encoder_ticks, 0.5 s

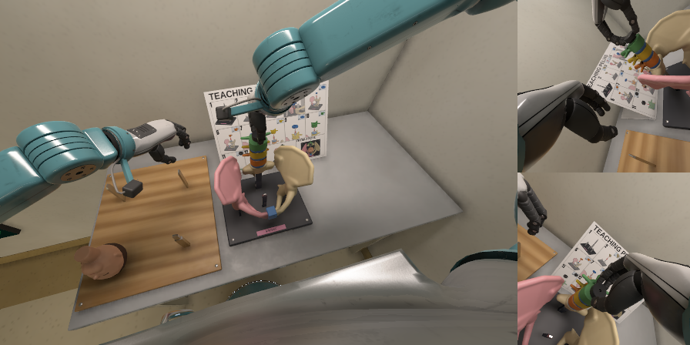R joints 132 28 -121 125 69 -68 106, 465 -105 262, -1 1 -100, 100 -9 -1, 25, tips 15 27 124, 24 67 125, 7 66 125. L joints 67 49 -65 125 42 -56 29, 499 100 220, 31 -11 -95, -66 69 -29, 32, tips 15 -23 125, 23 -70 126, 7 -70 125. Torso joints 294. Base. Head -15 55. Camera 143 -19 576, 55 -15 -82, -26 -97 0
3554,2364,666,3467,2837,1278,3256,25,15,27,124,24,67,125,7,66,125,2805,2607,1310,3472,2530,1411,2376,32,15,-23,125,23,-70,126,7,-70,125,294,0,0,2048,1878,2675

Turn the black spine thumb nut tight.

3506,2143,691,3211,3154,977,3740,10,18,40,121,23,61,123,6,61,123,2802,2607,1309,3469,2528,1415,2375,31,15,-23,125,24,-70,126,7,-71,125,295,0,0,2048,1878,2675
